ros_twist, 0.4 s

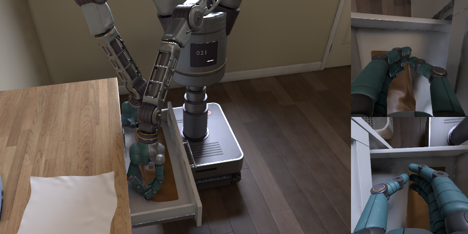R 323 -413 695, -38 -9 -92, 1 100 -10, 0, tips 0 -17 232, 37 9 234, 0 11 236, -37 16 234. L 756 -413 692, 29 -16 -94, 0 -99 16, 0, tips 0 14 233, 37 -6 234, 0 -13 236, -37 -32 234. Camera 1678 -430 1831, -76 13 -63, 19 98 -2

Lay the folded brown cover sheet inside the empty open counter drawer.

right_twist: {linear: {x: -0.001, y: -0.012, z: -0.001}, angular: {x: -0.14, y: 0.00, z: 0.02}}
right_gripper: {position: 0.012}
right_thumb: {thumb_x: 0.000, thumb_y: -0.024, thumb_z: 0.001}
right_index: {index_x: 0.000, index_y: 0.027, index_z: 0.000}
right_middle: {middle_x: 0.000, middle_y: 0.031, middle_z: -0.002}
right_ring: {ring_x: 0.000, ring_y: 0.011, ring_z: 0.000}
left_twist: {linear: {x: 0.002, y: -0.012, z: -0.001}, angular: {x: -0.09, y: -0.01, z: 0.00}}
left_gripper: {position: 0.014}
left_thumb: {thumb_x: 0.000, thumb_y: 0.034, thumb_z: 0.003}
left_index: {index_x: 0.000, index_y: -0.034, index_z: 0.002}
left_middle: {middle_x: 0.000, middle_y: -0.032, middle_z: 0.001}
left_ring: {ring_x: 0.000, ring_y: 0.018, ring_z: 0.001}
